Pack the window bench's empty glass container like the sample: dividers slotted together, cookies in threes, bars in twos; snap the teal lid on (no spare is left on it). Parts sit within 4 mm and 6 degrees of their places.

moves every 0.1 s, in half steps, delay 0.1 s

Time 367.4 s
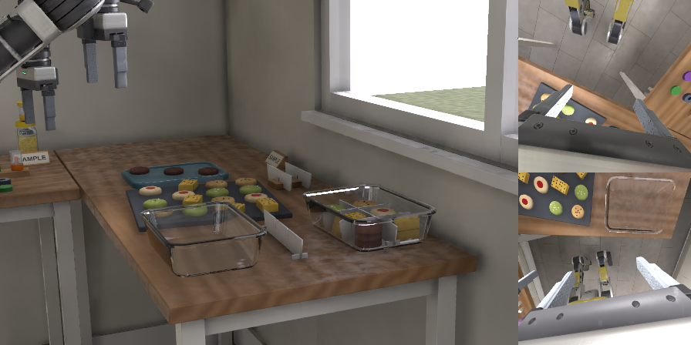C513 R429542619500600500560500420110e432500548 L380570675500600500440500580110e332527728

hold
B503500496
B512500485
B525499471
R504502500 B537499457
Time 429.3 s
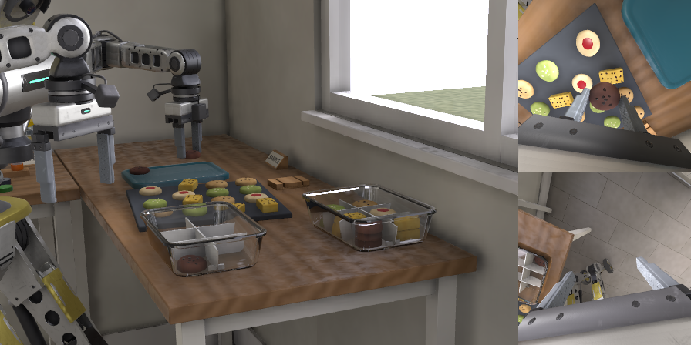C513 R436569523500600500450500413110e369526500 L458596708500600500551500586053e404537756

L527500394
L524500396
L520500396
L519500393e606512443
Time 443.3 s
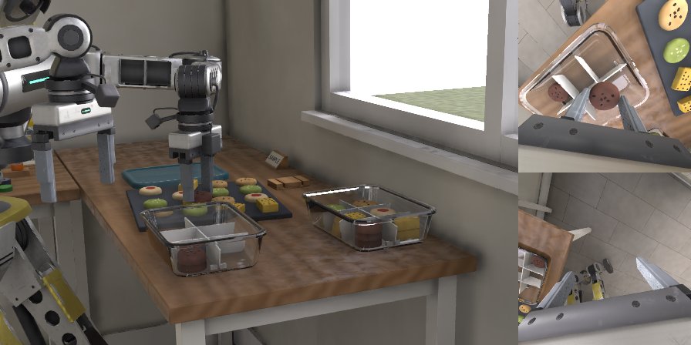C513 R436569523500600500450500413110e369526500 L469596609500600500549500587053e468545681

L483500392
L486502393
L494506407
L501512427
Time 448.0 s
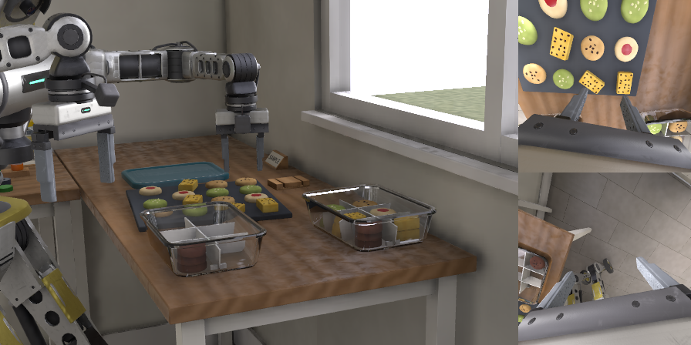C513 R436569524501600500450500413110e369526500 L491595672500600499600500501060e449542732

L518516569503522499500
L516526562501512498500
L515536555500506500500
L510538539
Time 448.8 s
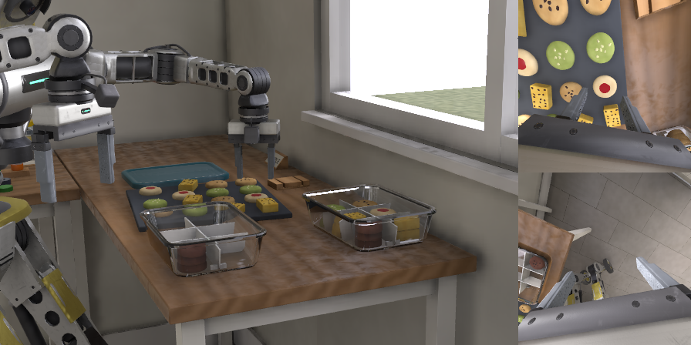C513 R436569523500600500450500413110e369526500 L496605689500600500599500485060e443545738

hold
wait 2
L501514498500510500500
L501530498500520500500
L502538501500518500500
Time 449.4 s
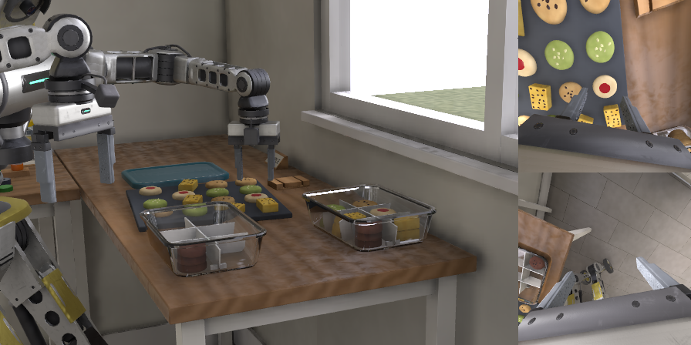C513 R436569523500600500450500413110e369526500 L496607689500600500598500480060e443546737

L502536501500512500500
L500532500
L498530499
L500518500
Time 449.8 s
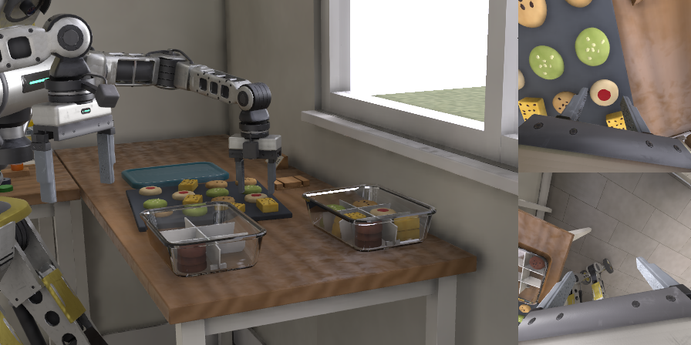C513 R436569523500600500450500413110e369526500 L496615689500600500596500473060e444548737

L500506500
hold
L500500500500500500497
L500500500500500500496
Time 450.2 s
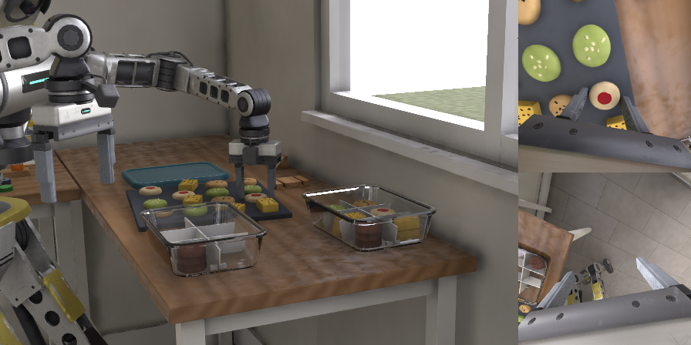C513 R436569523500600500450500413110e369526500 L496617689500600500596500473058e444548737

hold
L500500500500500500497
hold
L500500500500500500497
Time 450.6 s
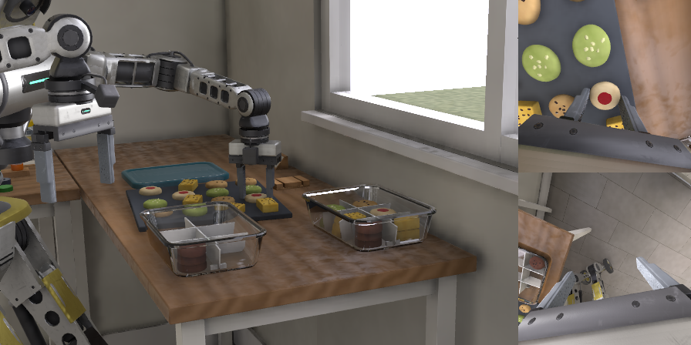C513 R436569523500600500450500413110e369526500 L496617689500600500596500473052e444548737

hold
hold
L500500500500500500496
L500500500500500500509
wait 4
L500470500
L501438498
L499414487
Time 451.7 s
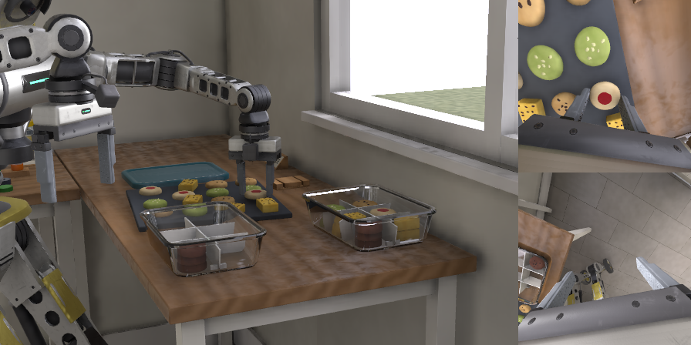C513 R436569523500600500450500413110e369526500 L496610689500600500596500473053e443547737

L495410470e512472492
L488434437500502500500e527480476
L485466408e542488459
L482488394
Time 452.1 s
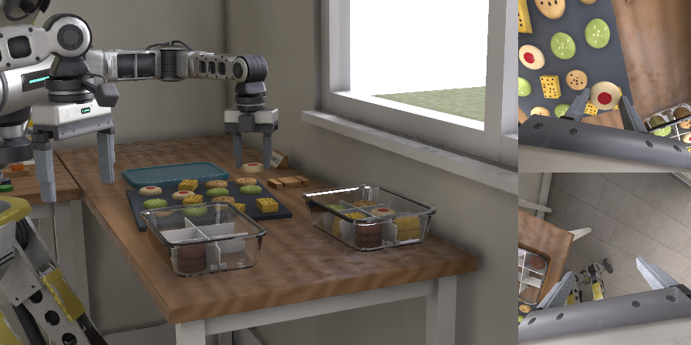C513 R436569523500600500450500413110e369526500 L494596676500600500596500472053e449542732

L483496392
L483500392
L483502392497502501500
L481500391499502504500
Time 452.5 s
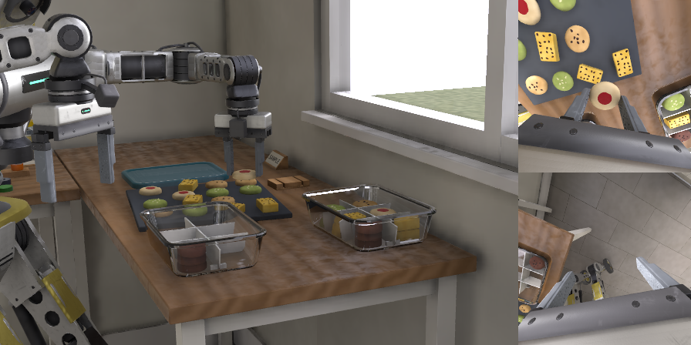C513 R436569523500600500450500413110e369526500 L490596653500600500596500472053e459543718

L481500391500502504500
L481500391500502504500e534496410
L480500393500500506500
L480500393499500508500
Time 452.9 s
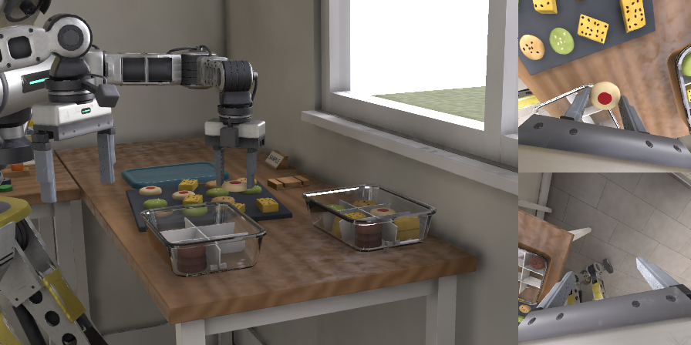C513 R436569523500600500450500413110e369526500 L486596629496600501596504471053e467543698

L479502395499502508500
L483506407
L486512426
L492518456
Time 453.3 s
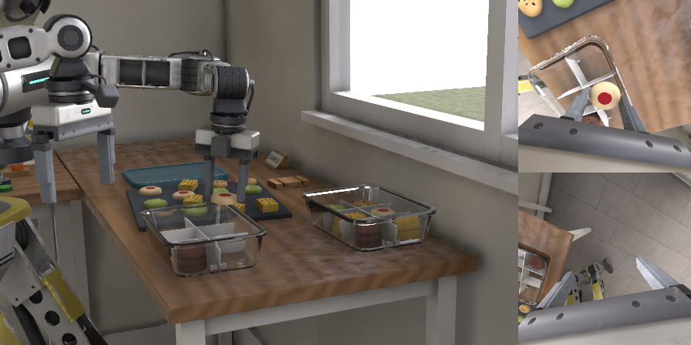C513 R436569523500600500450500413110e369526500 L482597609492600501595508470053e468545679

L497518481
L500512496
hold
hold
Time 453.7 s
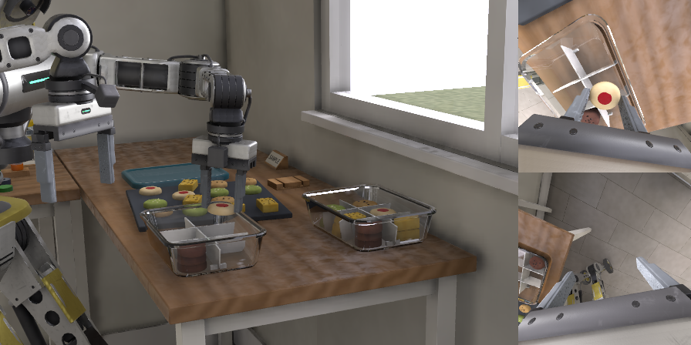C513 R436569523500600500450500413110e369526500 L482600607492600500595508470053e468547677

hold
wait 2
L502520501
L501540503500498500500
L497550501e498518499
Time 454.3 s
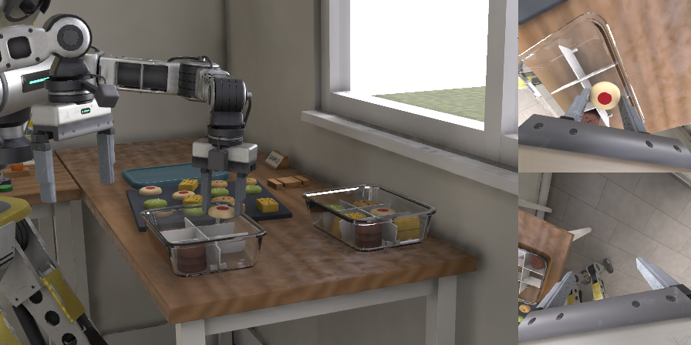C513 R436569523500600500450500413110e369526500 L482604607492600500595508471053e468549677

L496550499
L497546497
L498542499
L498532499
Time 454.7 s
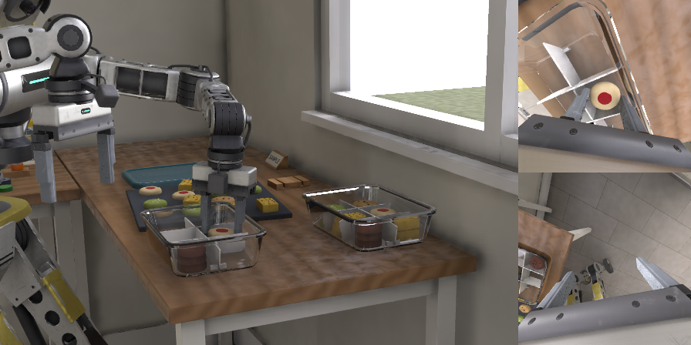C513 R436569523500600500450500413110e369526500 L481614607492600500595508471053e467553676

L496524499
L499514497
hold
hold
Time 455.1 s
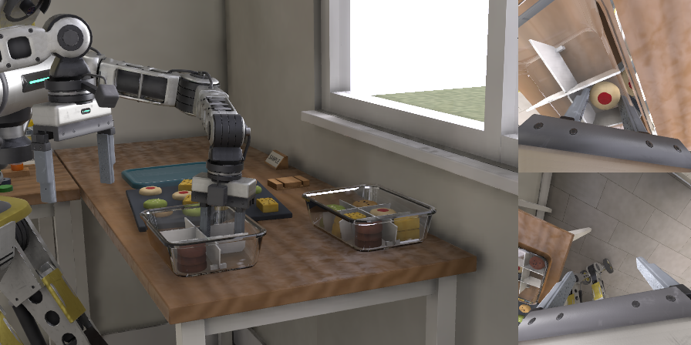C513 R436569523500600500450500413110e369526500 L481617606492600500595508471053e467555676

hold
hold
hold
L501498503
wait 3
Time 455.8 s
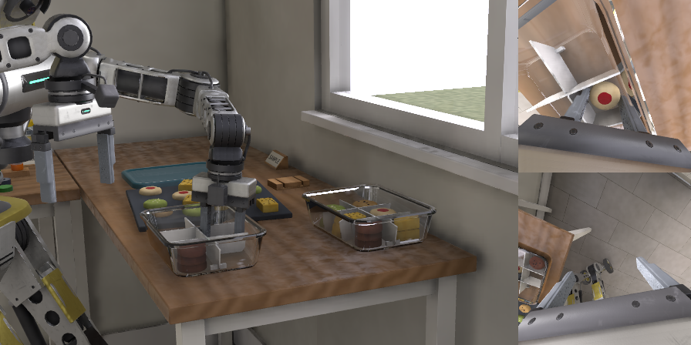C513 R436569523500600500450500413110e369526500 L481617607492600500595508471053e467555676

L500500500500500500510
L500500500500500500504
hold
L502484501
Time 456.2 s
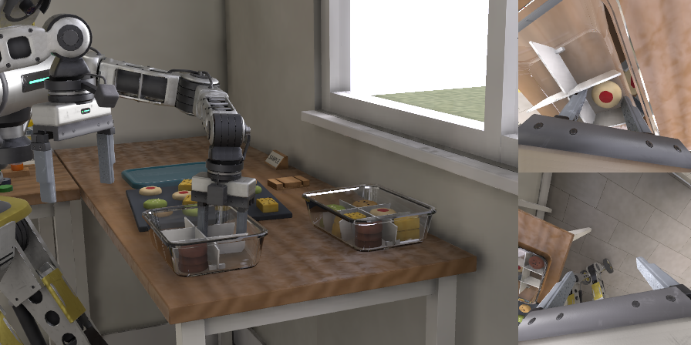C513 R436569523500600500450500413110e369526500 L481617607492600500595508471057e467555676

L503458499
L504436500
L506422502500500500503
L499424525499500497500e507458531
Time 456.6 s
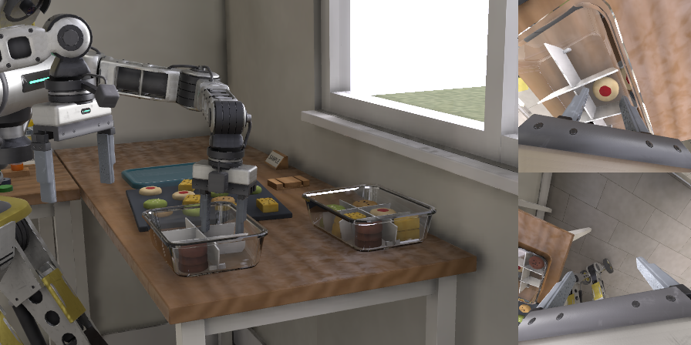C513 R436569523500600500450500413110e369526500 L482607607492600500595508471057e468549677

L488434553500500496500
L478460577500500494500
L472484588501498492500
L469500595500498494500
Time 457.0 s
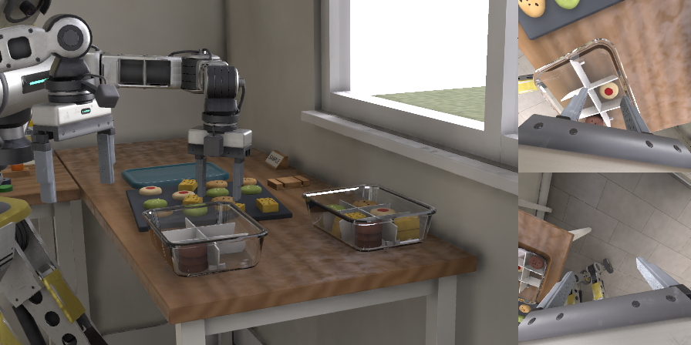C513 R436569523500600500450500413110e369526500 L478595619497600500596503471060e468544693

L468502597500500496500
L468502597
L466504596501498498500e461496592
L466512596e454496589
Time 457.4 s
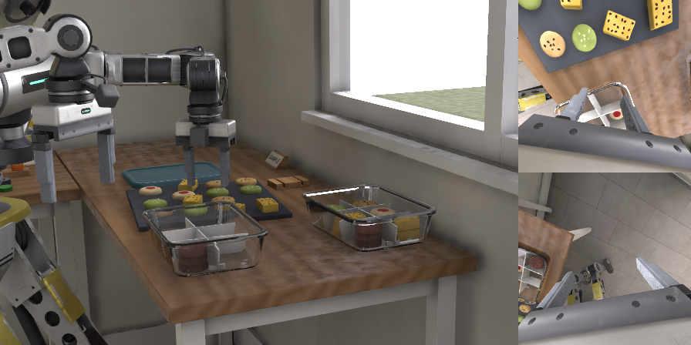C513 R436569523500600500450500413110e369526500 L472595640500600499596499472060e461544715

L467522594e446502586
L473532578
L479540558
L487538532
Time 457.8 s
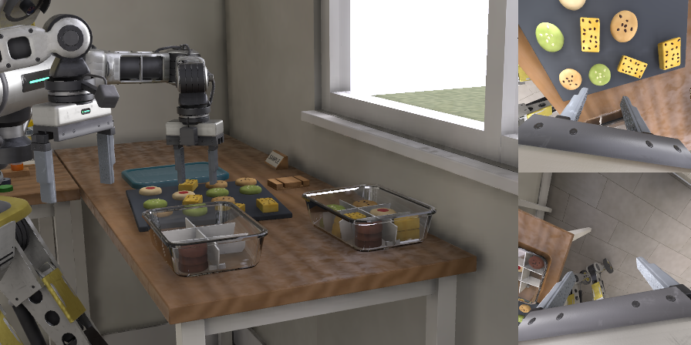C513 R436569524500600500450500413110e369526500 L465601658501600499596499472060e450545731

L495528507
L500516496
hold
hold
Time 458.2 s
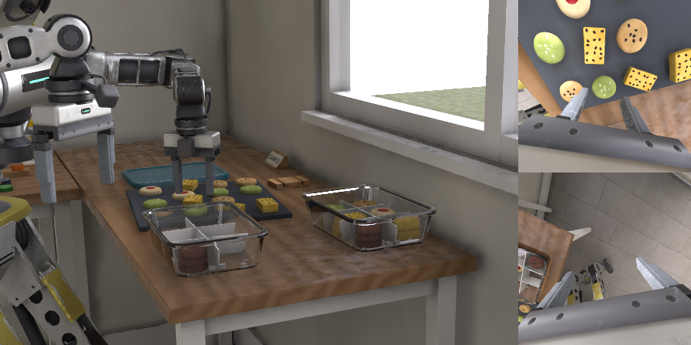C513 R436569523500600500450500413110e369526500 L464606660500600500596499472060e449547731

hold
hold
L501514498
L499530497
L498536499501500503500
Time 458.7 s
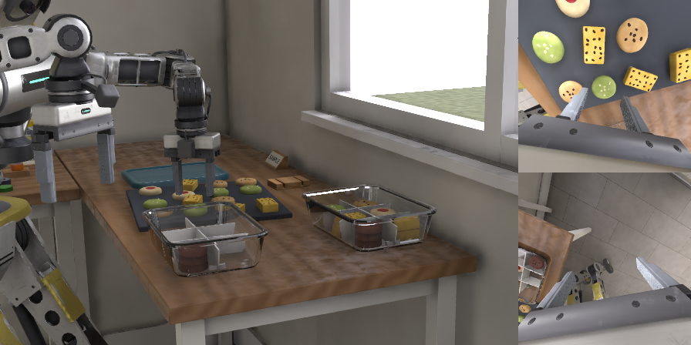C513 R436569523500600500450500413110e369526500 L464608660500600500596500472060e450548731

L498534499
L500532500500500500500
L500528500
L500516500
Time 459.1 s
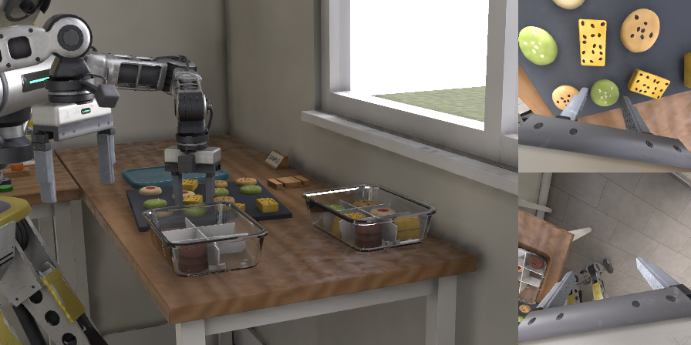C513 R436569523500600500450500413110e369526500 L464615660499600500596501472060e450551730

hold
hold
L500500500500500500497
L500500500500500500496
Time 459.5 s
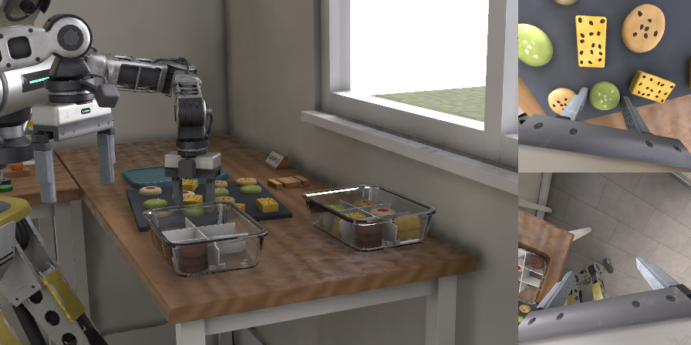C513 R436569523500600500450500413110e369526500 L464617660500600500596500472058e450552730

hold
L500500500500500500497
hold
L500500500500500500497
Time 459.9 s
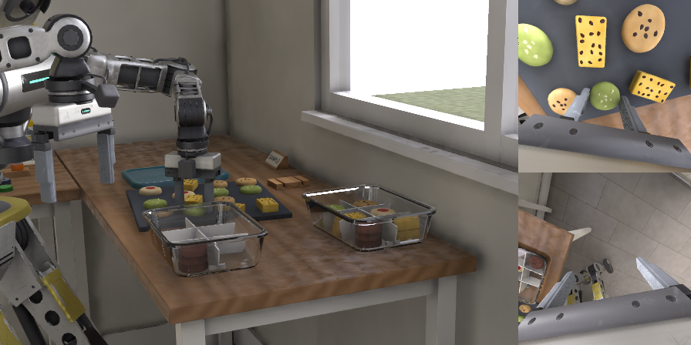C513 R436569523500600500450500413110e369526500 L464617660500600500596500472053e450552730

hold
hold
L500500500500500500496
L500500500500500500509
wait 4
L500472500
L499442497
L497418490
L495412479e518460488
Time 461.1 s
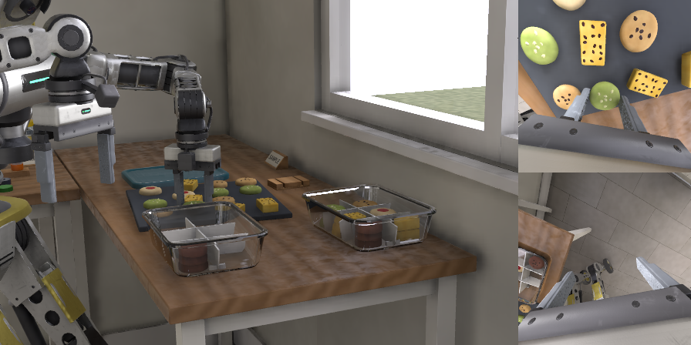C513 R436569523500600500450500413110e369526500 L464609660500600500596500473053e450548730

L488432450500502500500
L480460421500506500500
L478484403499508497500
L478496399497508492500
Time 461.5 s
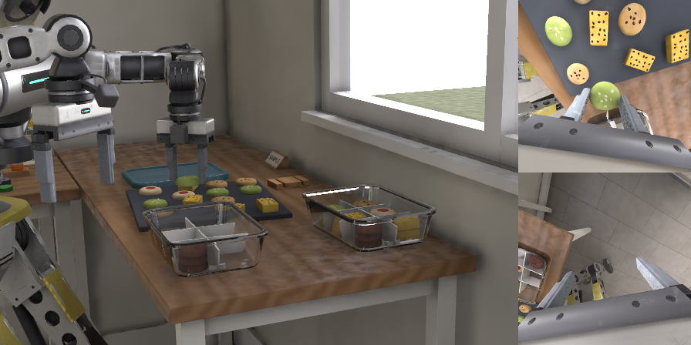C513 R436569523500600500450500413110e369526500 L461596647500600500595500470053e460544716

L479500397494508487500
L480502399493506484500
L481508413496504490500
L483512433
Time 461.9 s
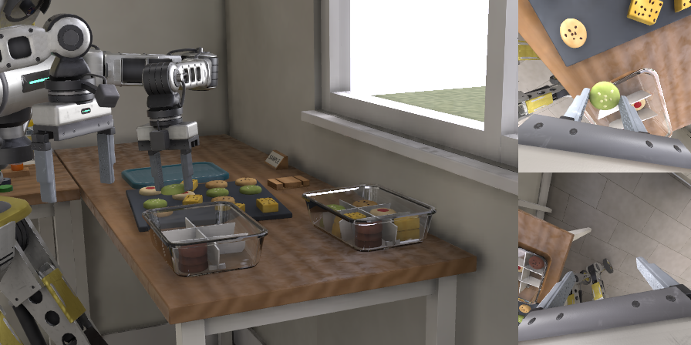C513 R436569523500600500450500413110e369526500 L456596625509599497593490465053e467545695

L492516460
L499518480498500499500
L500512494
hold
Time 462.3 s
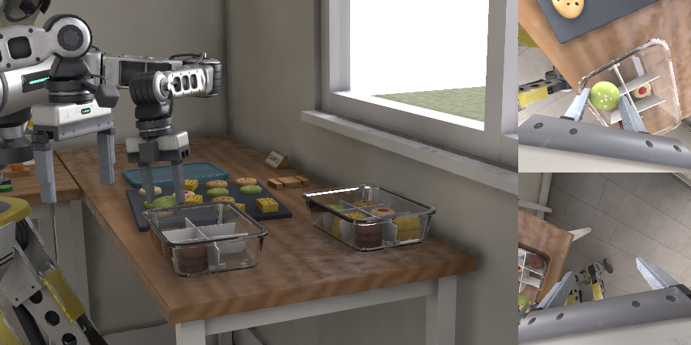C513 R436569523500600500450500413110e369526500 L454600617510599496593489465053e468547689

hold
hold
hold
L503520499500502500500
L507540498e499514504
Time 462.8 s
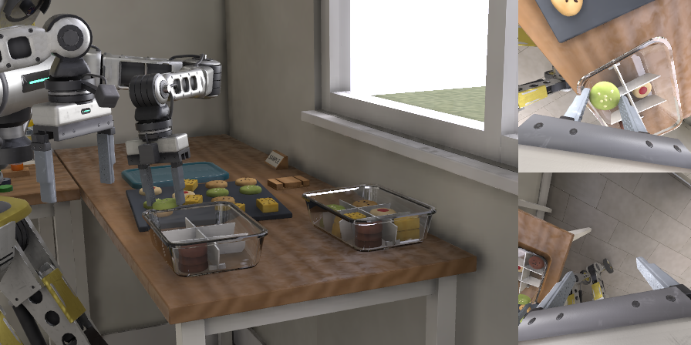C513 R436569523500600500450500413110e369526500 L455601617510599496593489464053e468548689

L508552497500502500500
L508552497
L505548498
L505540498
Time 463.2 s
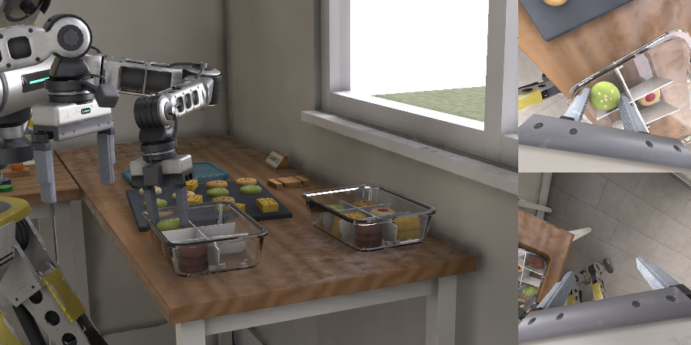C513 R436569523500600500450500413110e369526500 L456612617510599496592489464053e467553689

L503534497
L503526497
L501514498
hold
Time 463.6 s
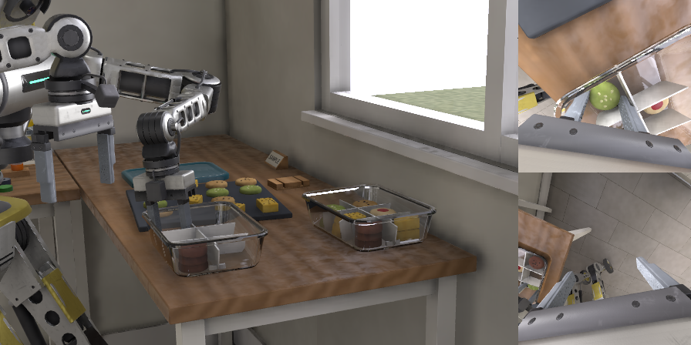C513 R437569523500600500450500413110e369526500 L457618616510599496592489464053e466556689

hold
L498500499500500500510
L498500499500500500504
hold
hold
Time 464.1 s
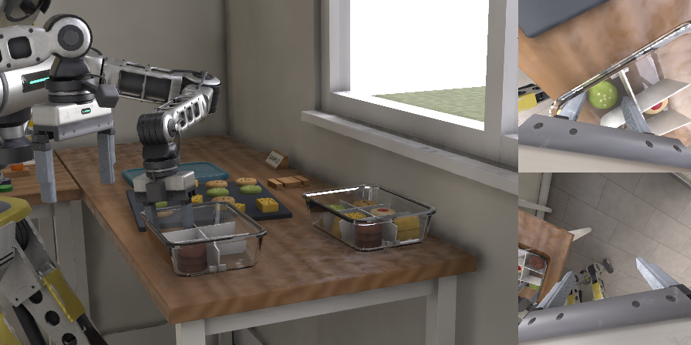C513 R436569523500600500450500413110e369526500 L457618616510599496592489463057e466556689

L502500501
hold
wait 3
L497480501
L495458502
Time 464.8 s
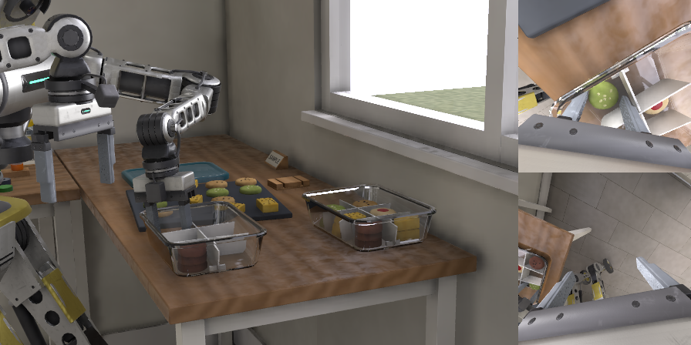C513 R437569523500600500450500413110e369526500 L457616616510599496592489463057e467555689

L495444502
L495436502
L495426502
L495422502e505454498
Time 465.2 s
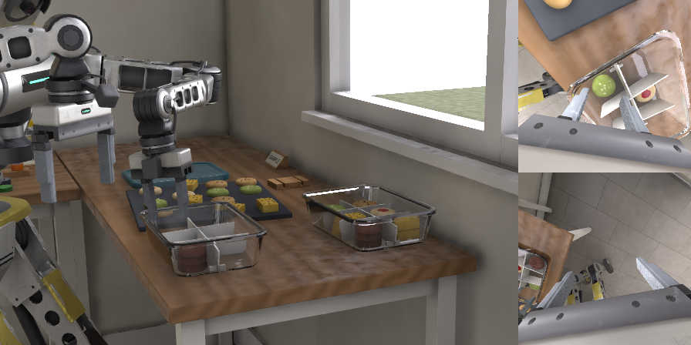C513 R436569523500600500450500413110e369526500 L455602617510599496592489464057e468548689

L495430502
L497444503
L497468501
hold
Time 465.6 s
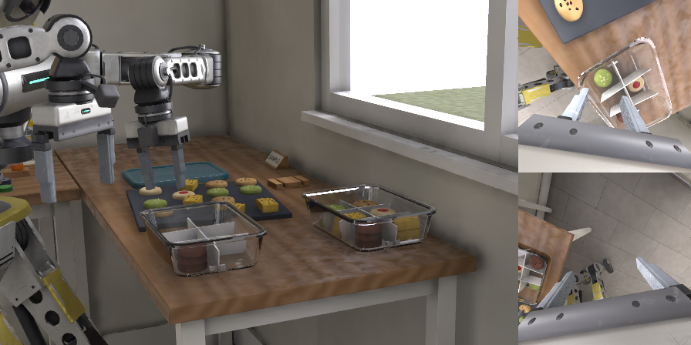C513 R436569523500600500450500413110e369526500 L454590617510599496592489463057e468541689

L500500500
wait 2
L514510497501514503497
L528518494503530503500
L535522494503534503497
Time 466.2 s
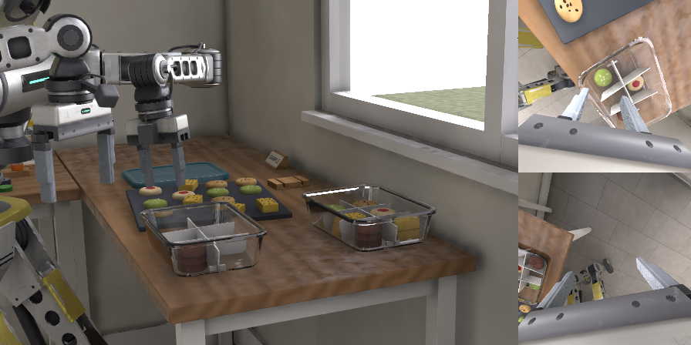C513 R436569523500600500450500413110e369526500 L456592617509600496590490457054e468542689

L535520494503534503497
L534520496503534503497
L533520494503534503497
L533522494505534504497
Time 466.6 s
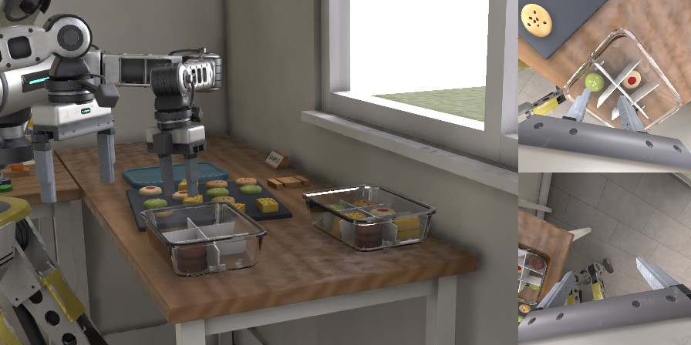C513 R436569523500600500450500413110e369526500 L464596616505600496576494435048e468545689

L533522494505534504497
L532520495503534503497
L530518495503534503497
L524520494502530501497
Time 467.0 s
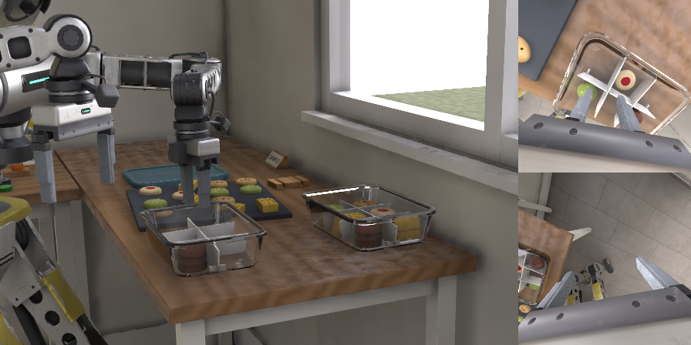C513 R436569523500600500450500413110e369526500 L471601614501600499557498418042e468546687

L519524497502522501497
L511536500502512501497
L506546500500504500497
L503546499500500500497e497516501
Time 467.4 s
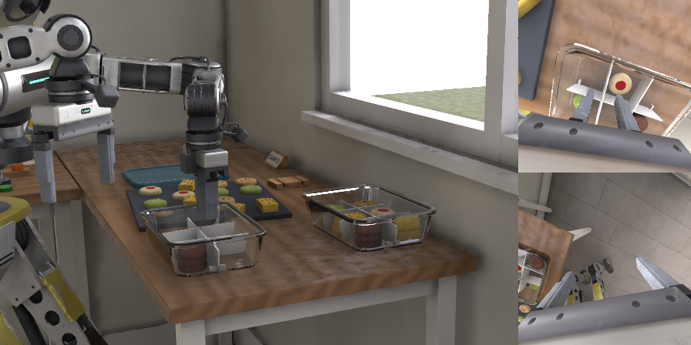C513 R436569523500600500450500413110e369526500 L474607614500600500545500411036e468550686

L503540499500498500497
L501522498500500500497
L498508499500500500497
L500500500498500499497
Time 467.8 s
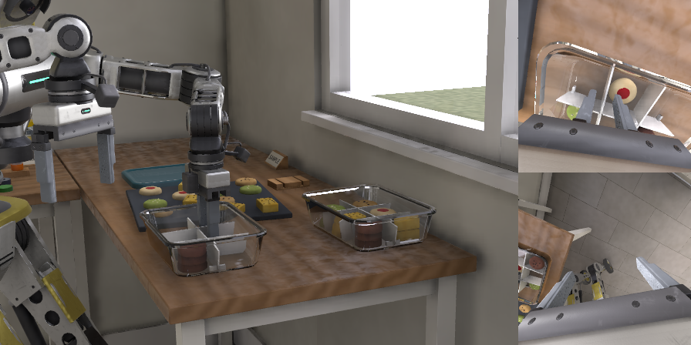C513 R437569523500600500450500413110e369526500 L475614614500600500545500411030e468552685

L499500502500500500497
L500500500500500500497
L500500500500500500497
L500500500500500500497
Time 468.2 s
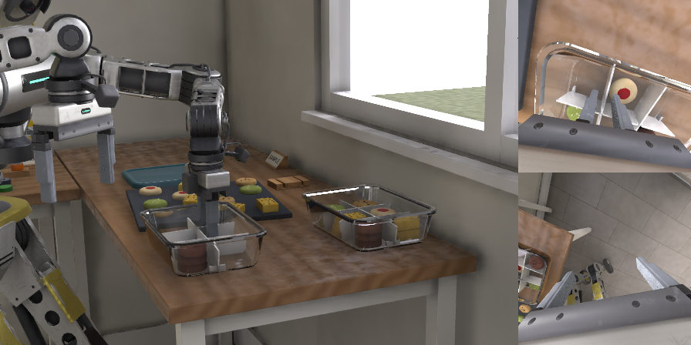C513 R436569523500600500450500413110e369526500 L475614614500600500545500411024e467552685

L500500500500500500497
L500500500500500500497
L500500500500500500497
L500500500500500500497
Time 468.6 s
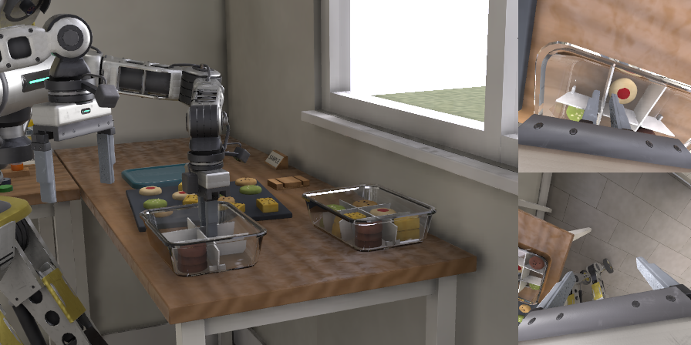C513 R436569523500600500450500413110e369526500 L475614614500600500545500411018e467552685

L500500500500500500497
L500500500500500500497
L500500500500500500497
L500498500500500500497
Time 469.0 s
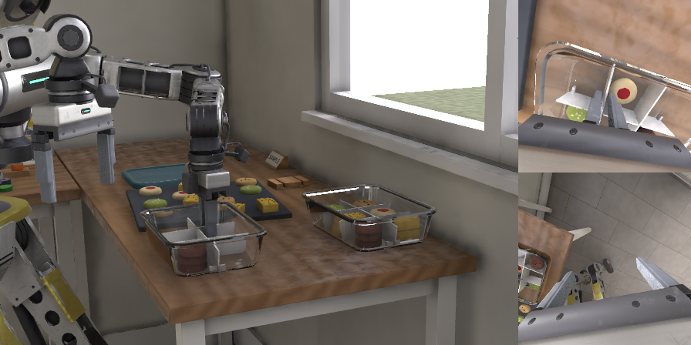C513 R436569523500600500450500413110e369526500 L475614614500600500545500411012e467552685

L500498500500500500497
L500500500
L500500500500500500497
hold
